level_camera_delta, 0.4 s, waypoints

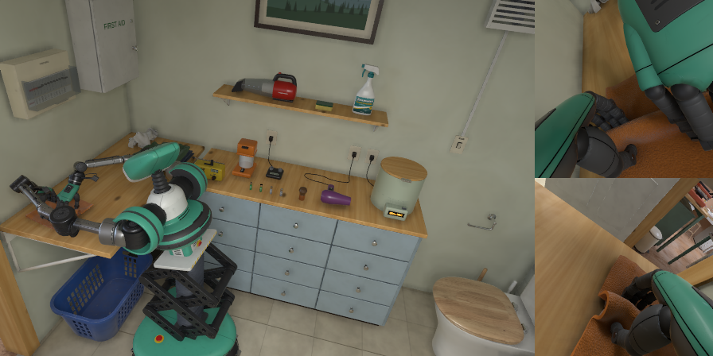R -830 1132 1384, -1 100 -2, -33 -2 -94, 31, tips 16 31 122, 21 75 125, 4 81 124, -13 83 122, -27 82 111. L -955 1132 1414, 0 100 2, -13 2 -99, 31, tips 16 -32 122, 21 -75 125, 4 -80 124, -12 -83 122, -28 -84 110. Base. Camera 2011, 5 52 85, 99 -10 0

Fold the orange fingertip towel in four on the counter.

R500502500500500500518t499482503i500507500m500502501r500500500l499501498 L499502499500500500519t499519503i500493501m500497501r500500500l500500500 B500500500
